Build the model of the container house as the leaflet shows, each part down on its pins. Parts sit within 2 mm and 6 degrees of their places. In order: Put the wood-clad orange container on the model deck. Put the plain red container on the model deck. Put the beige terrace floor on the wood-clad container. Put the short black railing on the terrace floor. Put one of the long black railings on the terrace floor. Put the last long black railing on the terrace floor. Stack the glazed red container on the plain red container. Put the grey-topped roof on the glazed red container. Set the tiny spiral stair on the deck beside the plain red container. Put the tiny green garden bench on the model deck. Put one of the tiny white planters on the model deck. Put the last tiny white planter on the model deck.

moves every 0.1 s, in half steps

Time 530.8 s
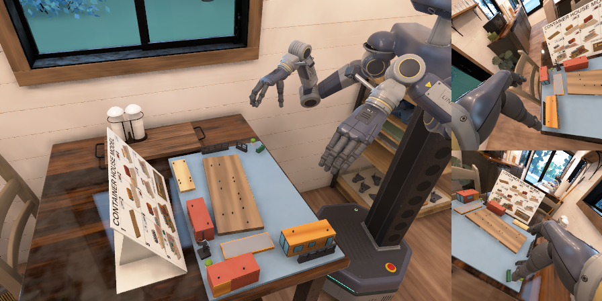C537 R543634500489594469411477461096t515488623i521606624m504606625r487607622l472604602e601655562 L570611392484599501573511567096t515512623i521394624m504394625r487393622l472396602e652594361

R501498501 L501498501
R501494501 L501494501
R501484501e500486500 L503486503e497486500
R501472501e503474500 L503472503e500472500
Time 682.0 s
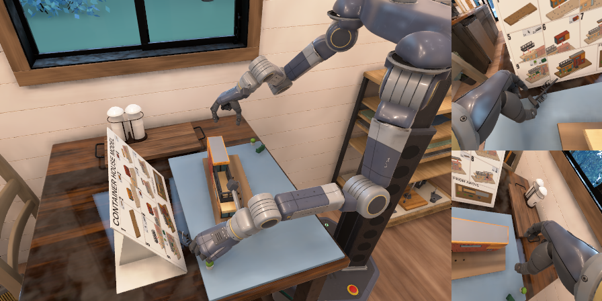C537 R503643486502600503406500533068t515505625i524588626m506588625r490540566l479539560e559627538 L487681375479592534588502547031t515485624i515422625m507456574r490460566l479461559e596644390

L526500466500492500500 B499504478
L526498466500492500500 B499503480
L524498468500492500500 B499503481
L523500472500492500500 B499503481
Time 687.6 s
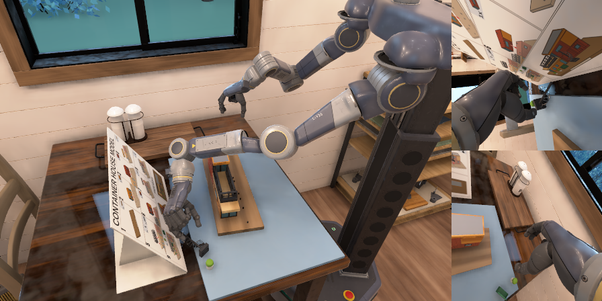C537 R509643500502600503412500547068t515505625i524588626m506588625r490540566l479539560e571627544 L476677386553571454564502576030t515485624i515422625m507456574r490460566l479461559e538614410

L522518488491496498500t501493499i501507499m500500499r500500498l500499499
L530530479493496499500t500498500i500502500m499500500r499500500l500499500
L533538473m500500501r500500501
L533536473m500500501r500500501l500500501
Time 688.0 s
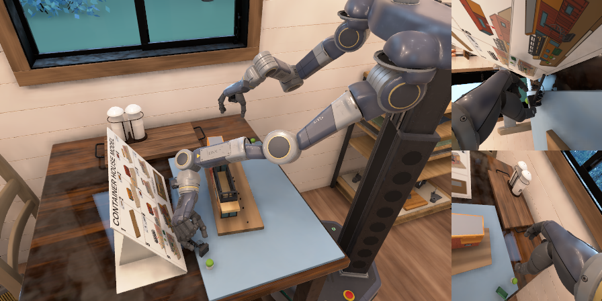C537 R509643500502600503412500547068t515505625i524588626m506588625r490540566l479539560e571627544 L482684381555568452563505578026t515482624i515425625m506456574r490460566l478460559e541618409

L526526481
L518516487
L511510491
hold
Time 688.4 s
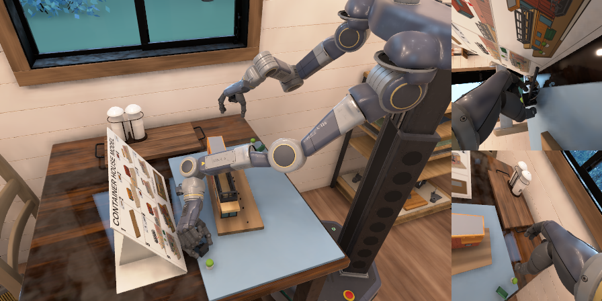C537 R509643500502600503412500547068t515505625i524588626m506588625r490540566l479539560e571627544 L485688379555569452563505578027t515482624i515424625m506456574r490460566l478461560e544621405

hold
hold
Lt500491500i500508500
Lt500498500i500502500
Lt501493499i501507499m500500499r500500499l501500499
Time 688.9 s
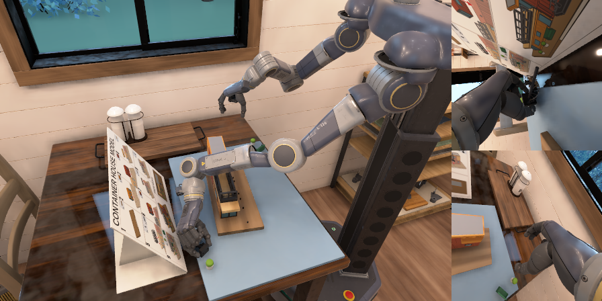C537 R509643500502600503412500547068t515505625i524588626m506588625r490540566l479539560e571627544 L485688379555569452563505578020t515478625i515428625m506456574r490460566l478461560e544622405

Lt500495500i500505500m499500500r500501500l501500500
Lt500496500i500504500m499500500r500500501
Lt500501500i500499500m500500501
Lt501496499i501505499m500500499r500499499l500500499
Lt501490497i501511497m501500497r500500497l500500497
